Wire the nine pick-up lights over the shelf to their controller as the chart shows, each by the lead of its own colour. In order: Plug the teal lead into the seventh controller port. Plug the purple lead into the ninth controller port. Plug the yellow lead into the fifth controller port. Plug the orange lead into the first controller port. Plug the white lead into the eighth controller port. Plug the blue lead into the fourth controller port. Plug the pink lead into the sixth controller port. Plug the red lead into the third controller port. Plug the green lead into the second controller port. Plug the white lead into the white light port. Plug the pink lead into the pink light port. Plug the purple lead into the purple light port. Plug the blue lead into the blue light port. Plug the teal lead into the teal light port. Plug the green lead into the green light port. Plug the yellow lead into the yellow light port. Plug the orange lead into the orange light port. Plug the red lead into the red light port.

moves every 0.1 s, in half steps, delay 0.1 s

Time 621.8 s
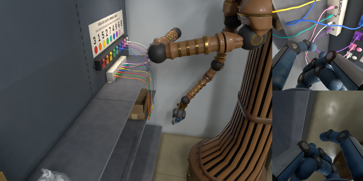C528 R581813651471595509568527432000t500528637i520501679m500476592r480500678e667667656 L520630632435564541426457448000t500471636i518500679m500526590r482500679e525586507

L554550489521468499500
L550550491520470497500e526562537
L543550491520470497500t500494487
L537550491521470495500
L533552492523472494500
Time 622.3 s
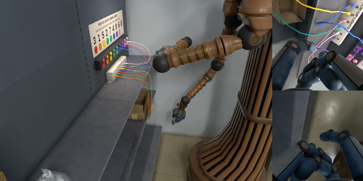C528 R581813651471595509568527432000t500527636i520501679m500475592r480500678e667667656 L534645629425558532446475419000t500472636i518500679m500526590r482500679e534608518

Rt500507486 L525554493525474493500t500494486
L520556495525476493500
L513554495526476491500
L509554497526478491500e531554491
L503554497528478490500e529550486
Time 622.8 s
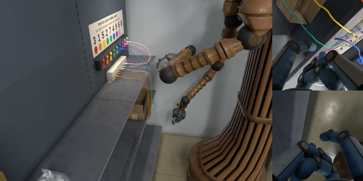C528 R581813651471595509568527432000t500528636i520501679m500475592r480500678e667667656 L539660627423558527467501405000t500471636i518500679m500526589r482500679e544626517

L501554497528480490500
L499554498528480488500t500494487
L501554497528480488500
L501556497528480490500
Rt500507486 L501556497528480490500t500494486
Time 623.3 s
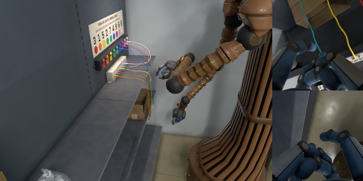C528 R581813651471595509568527432000t500527636i520501679m500476592r480500678e668667656 L539675628424559526487526404000t500472636i518500679m500526590r482500679e552638513

L501554497528480490500e538540480
L499554498530480489500e536538481
Rt500507485 L501556497529480487500e540540481
L501556497528480488500e543538483
L501554497528480490500e543536485
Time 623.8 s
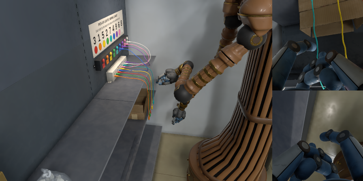C528 R581813651471595509568527432000t500528637i520501679m500475592r480500678e667667656 L539691628425561527510551415000t500472636i518500679m500526590r482500679e563650508

L501554497528480490500e543534485
L501554497528482490500t500494487e544532486
Rt500507486 L499554498528480490500e542530487
L499556498529480487500t500494486e543528491
L500554500529480487500e543526491
